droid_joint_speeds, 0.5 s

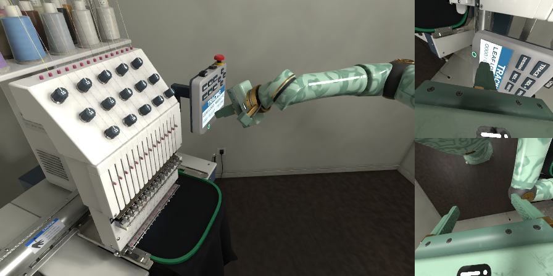R joints 143 2 -88 76 -87 130 -146, 282 47 1542, 0 0 -100, 0 100 0, 110. L joints 89 -17 93 117 126 68 3, 427 596 1270, 55 62 -56, 38 41 83, 0. Torso joints 534. Camera -179 690 1591, 83 -8 -55, -9 -100 2

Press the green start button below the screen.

[0.01, 0.00, 0.00, -0.01, 0.00, 0.01, -0.01, 0.00, -0.20, -0.01, 0.13, -0.13, 0.32, -0.18, 0.04, 1.00, -0.002]
